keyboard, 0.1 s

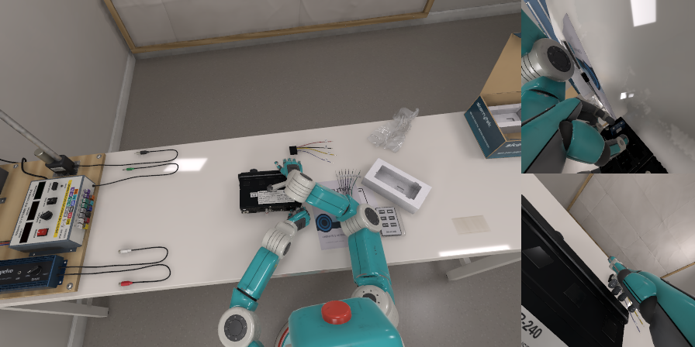R 24 762 416, -11 98 17, -2 -17 98, 0, tips 42 63 53, 15 53 70, 3 53 73, -9 53 70, -21 45 60. L 50 790 313, -12 54 84, -99 -9 -8, 10, tips 12 -16 81, 11 -42 80, 4 -29 48, -6 -27 42, -14 -25 38. Camera 808, -6 87 49, 100 7 0

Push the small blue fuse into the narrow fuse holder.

L> x3 thumb 1 -3 0 index 1 5 1
